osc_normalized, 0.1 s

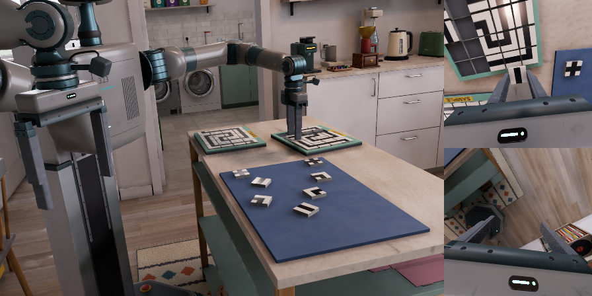R 397 -450 259, 0 0 -100, 0 -100 0, 128. L 474 521 67, 0 -1 -100, 70 -72 1, 47. Base. Camera 913 -889 509, -45 84 -31, 89 45 -7

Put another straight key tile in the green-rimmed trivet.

[0.000, 0.000, 0.000, 0.000, 0.000, 0.000, -1.00, -0.049, 0.145, 0.003, 0.005, 0.011, 0.007, 0.42, 0.000, 0.000, 0.000]
